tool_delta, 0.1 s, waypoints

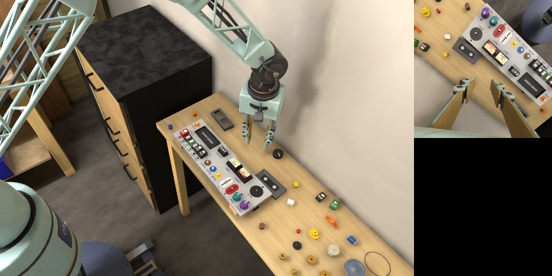R 157 834 670, 4 100 4, -93 2 36, 49. Base. Camera 947, -2 78 63, 100 2 0

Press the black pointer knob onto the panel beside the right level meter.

R471440513503494539500 B500500500
